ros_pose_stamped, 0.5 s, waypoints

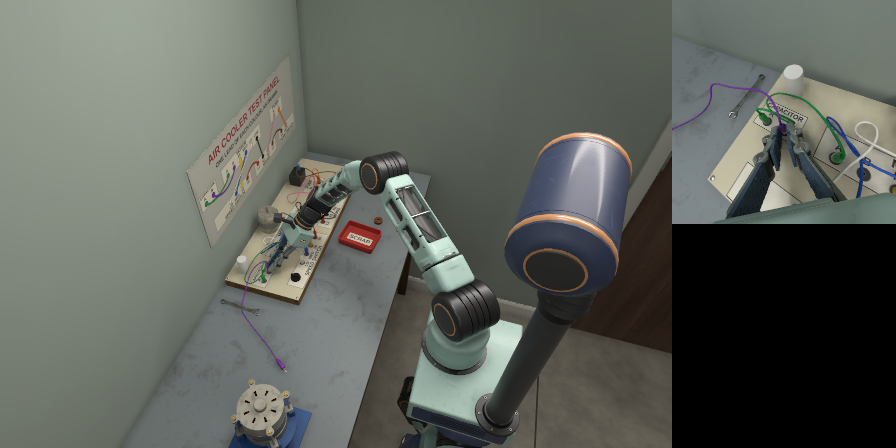R 618 -233 61, 47 42 -78, 67 -74 0, 11. Base. Camera 94 608 1245, 23 -65 -72, -95 -32 -2
pose: {position: {x: 0.6181, y: -0.2328, z: 0.0607}, orientation: {x: -0.879, y: -0.340, z: -0.311, w: 0.119}}
gripper: {position: 0.0109}
base: {forward: 0.0000, left: 0.0000, turn_left: 0.000}

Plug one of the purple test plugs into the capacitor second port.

pose: {position: {x: 0.6173, y: -0.2337, z: 0.0473}, orientation: {x: -0.883, y: -0.340, z: -0.303, w: 0.116}}
gripper: {position: 0.0000}
